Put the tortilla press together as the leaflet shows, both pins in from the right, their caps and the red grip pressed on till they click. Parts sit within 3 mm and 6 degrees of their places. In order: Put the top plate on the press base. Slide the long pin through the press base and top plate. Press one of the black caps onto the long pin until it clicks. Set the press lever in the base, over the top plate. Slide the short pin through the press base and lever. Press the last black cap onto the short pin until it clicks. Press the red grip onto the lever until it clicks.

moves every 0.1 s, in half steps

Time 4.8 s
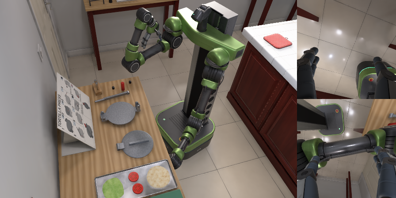C548 R512750605500600500417500445126t500425646i512574647m488574647e476775579 L535895440497600497451502587126t500575645i512426647m488426647e587843502

R500500503 L502498501t500499500i500501500m500501500
L511508509496494499500t500491500i500509500m500509500
L528522523491486495500t500488500i500512500m500512500
L554540544484472492500t500489500i500511500m500511500
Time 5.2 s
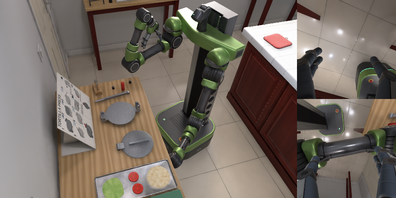C548 R512750605500600500417500445126t500425646i512574647m488574647e476775579 L536896441498600495448504586116t500567646i512434647m488434647e589845504

L579550565476460488500t500496501i500502501m500502501
L599546581470452489500t500482502i500514502m500514502
L607532590469450490500t500496500i500503500m500503500
L601514585469454493500t500482501i500514501m500514501
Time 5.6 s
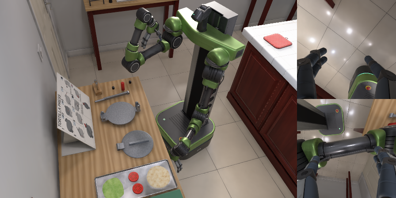C548 R512750605500600500417500445126t500425646i512574647m488574647e476775579 L554904455509597478427521565092t500554647i512445648m488445648e602854527

L584500574475462495500t500506498i500497498m500497498
L558494550483474496500t500492500i500506500m500506500
L531494528t500510498i500494498m500494498
Li500495499m500495499
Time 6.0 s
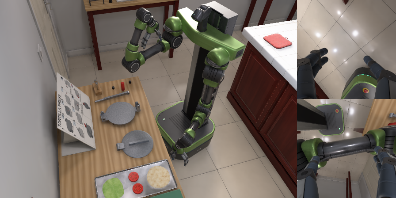C548 R512750605500600500417500445126t500425646i512574647m488574647e476776579 L564904463514595471419528551091t500554647i512446647m488446647e611856544

hold
L500500500500500500500
Lt500501500
R503496503 L500496500
R503492503e500494500 L500490500e498492499
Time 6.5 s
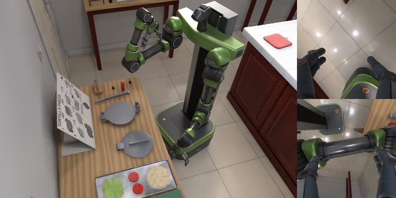C548 R512750605500600500417500445126t500425646i512574647m488574647e476775579 L564904463514594471419528551100t500559646i512442647m488442647e611856545

R502482501e500484500 L500482500e498484499
R502474501e500476500 L502472501e500472500
R502464501e500466500 L502464501e500464500
R503456503e500458500 L502454501e500456500
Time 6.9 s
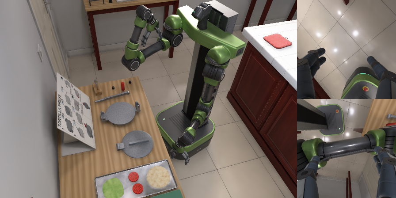C548 R512745605500600500417500445126t500425646i512574647m488574647e476771579 L564899463514594471419528551100t500559646i512442647m488442647e611852545

R503446503e500448500 L502446501e498450499
R502438501e499440502 L500438500e498448499
R500436503e497438500 L500436500e500448497
R500442503e499444502 L500440500e498448499
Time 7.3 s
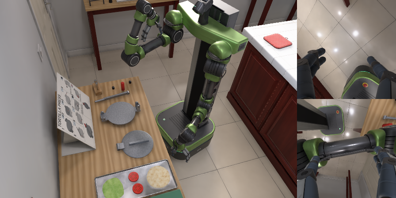C548 R512735605500600500417500445126t500425646i512574647m488574647e476761579 L564889463514594471419528551100t500559646i512442647m488442647e611844545

R500444503e500446500 L502444501e498448499
R502446501e500448500 L502446501e498448499
R502450501e500452500 L502448501e500448500
R503450503e500452500 L502448501e500448500
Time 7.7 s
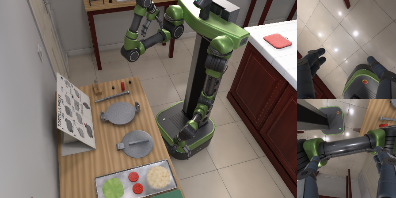C548 R512726605500600500417500445126t500425646i512574647m488574647e476752579 L564879463514594471419528551100t500559646i512442647m488442647e611835545

R503448503e500450500 L500446500e498448499
R503446503e500450500 L499448502e498448499
R502448501e500452500 L499448502e498448499
R502448501e500450500 L502446501e500448500
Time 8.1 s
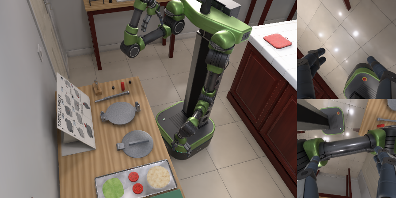C548 R512717605500600500417500445126t500425646i512574647m488574647e476743579 L563871463514594471419528551100t500559646i512442647m488442647e611826545

R502448501e499450502 L502446501e500448500
R500448503e499450502 L502448501e500448500
R500450503e499452502 L502450501e500448500
R500448503e499450502 L502446501e498448499
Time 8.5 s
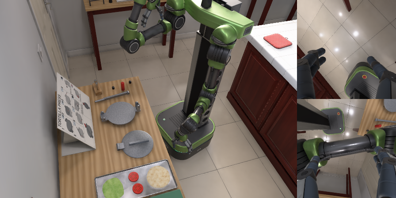C548 R512708605500600500417500445126t500425646i512574647m488574647e476734579 L564862463514594471419528551100t500559646i512442647m488442647e611817545

R503448503e500450500 L502446501e498448499
R503448503e500450500 L502446501e498448499
R503446503e500448500 L500446500e498448499
R502448501e500450500 L502448501e498448499
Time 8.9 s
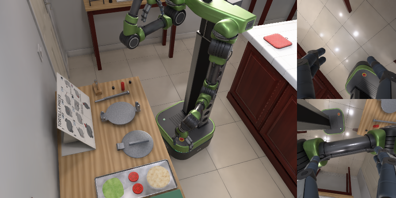C548 R512700605500600500417500445126t500425646i512574647m488574647e476726579 L564854463514595471419528551100t500559646i512442647m488442647e611808545

R502446501e500448500 L500446500e498448499
R502450501e500452500 L502450501e500448500
R503448503e500450500 L502448501e498448499
R503448503e499452502 L500448503e500448500
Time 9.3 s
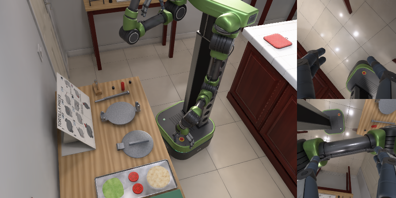C548 R512690605500600500417500445126t500425646i512574647m488574647e476717579 L564844463514594471419528551100t500559646i512442647m488442647e611799545

R502448504e499450502 L500446503e498448499
R500448503e499450502 L500446503e498448499
R500448503e499450502 L502446501e498448499
R502448501e500450500 L502448501e498448499
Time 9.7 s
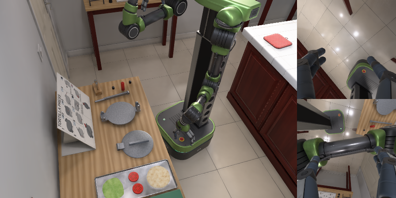C548 R512681605500600500417500445126t500425646i512574647m488574647e476708579 L564835463514594471419528551100t500559646i512442647m488442647e611790545

R503448503e500450500 L502448501e498448499
R503448503e500452500 L502448501e498448499
R503450503e500452500 L502448501e498448499
R502454501e502456501 L502452501e498448499
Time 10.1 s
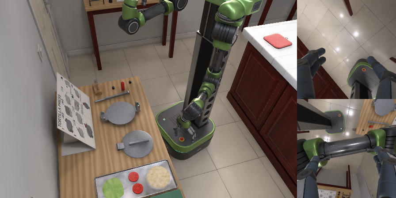C548 R512673605500600500417500445126t500425646i512574647m488574647e476699579 L564826463514594471419528551100t500559646i512442647m488442647e611781545

R502460501e502464501 L500460500e500448500
R500468503e500472503 L502470501e500460500
R502478504 L502478501e498474499
hold
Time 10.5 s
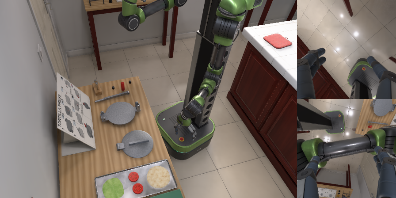C548 R512668605500600500417500445126t500425646i512574647m488574647e476693579 L564822463514594471419528551100t500559646i512442647m488442647e611774545

hold
hold
R502498501
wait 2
R499498504512502489500t500508500i500492500m500492500 L479496516499508502500t500492500i500508500m500508500
R495500506523502475500t500512500i500488500m500488500 L454492534497516500500t500488500i500512500m500512500
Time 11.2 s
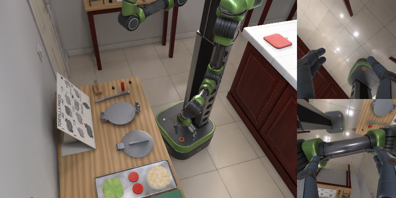C548 R512667605501600501417502445126t500427646i512572647m488572647e476694579 L563821463514594470419528552097t500558646i512444647m488444647e612774545

R488500505541504456500t500511500i500489500m500489500 L424488562496528502500t500489500i500512500m500512500
R481500505553504445500t500510499i500490499m500490499 L406486581496536502500t500489500i500512500m500512500
R470500502563504438500t500511500i500489500m500489500 L399484598495540503500t500496500i500504500m500504500
R464498499565502437500t500511500i500489500m500489500 L401484608495542503500t500482498i500513499m500513499
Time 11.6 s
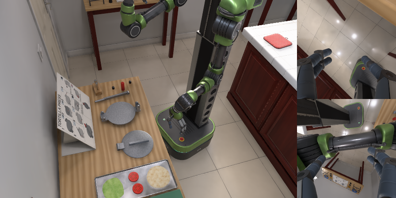C548 R509667606530591528422540453097t500442646i512556647m488556647e479709582 L548819475508594466430530565070t500544646i512458647m488458647e613774546

R460494496566502438500t500512500i500488500m500488500 L408482616496544505500t500499500i500501500m500501500
R457488496568500439500t500511500i500489500m500489500 L417482621498544506500t500484497i500514498m500514498
R452474499569496440500t500511500i500489500m500489500 L426482625498544506500t500504500i500498500m500498500
R446458503570490443500t500511500i500488500m500488500 L434482632498544506500
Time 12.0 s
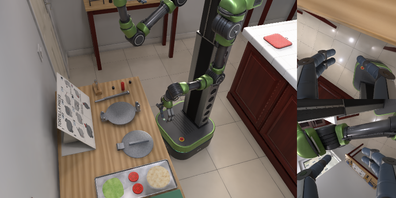C548 R504665606556562556441576474073t500454646i512544647m488544647e485728588 L534817492498593463446530578050t500533644i512466646m488466646e616774547

R436442502570486446500t500512500i500488500m500488500 L443482637496542507500
R429430499571480447500t500512500i500488500m500488500 L450480640496542507500
R415424493572474450500t500512500i500489500m500489500 L460480640496540507500
R402420487570470449500t500510497i500492498m500492498 L466478643497538510500
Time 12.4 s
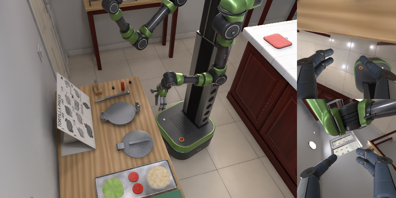C548 R490653606561507579474596512041t500470646i512529647m488529647e490738592 L523813518484591462468531589062t500540645i512461646m488461646e619773546

R388422479567464449500t500503500i500497500m500497500 L473478643496536512500
R378428472565460449500t500509497i500493498m500493498 L476474643496532515500
R370436463562456450500t500520493i500484496m500484496 L480470644496526520500
R363448455556454450500t500504499i500497499m500497499 L480464641498516527500
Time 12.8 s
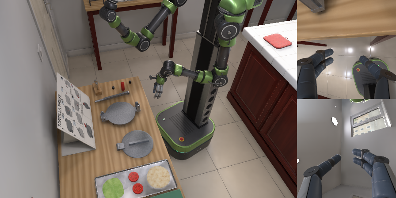C548 R472640603542465584493591541026t500479644i512522646m488522646e493743596 L519810539472589463482533593062t500540645i512461646m488461646e622773543

R361460449552452449500t500492503i500505502m500505502 L472454632501502540500
R361474443546452450500 L461442618506486549500
R363488437542450449500 L449428600516476560500
R364500433537450448500 L444420584522470565500
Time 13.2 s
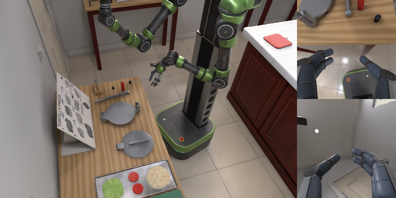C548 R444633592499431573503573569030t500476645i512523647m488523647e495746598 L511800563450578463471525592062t500540645i512461646m488461646e623773539

R368514428534450445500 L453422570526476560500
R370526425531450446500 L466434557525484549500
R377540423529450446500 L482458537517494530500
R384552421526450443500 L492478519509498515500
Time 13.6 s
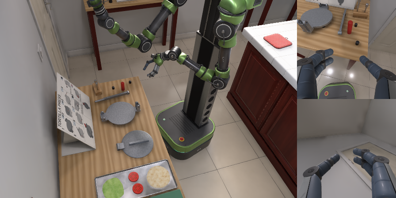C548 R419637579457426552502557582031t500475645i512524647m488524647e496747599 L504788573433566466457502590062t500540645i512461646m488461646e623773537

R397562424522454445500
R410566427520456447500 L502498501
R425570431518458450500
R435576434516462449500
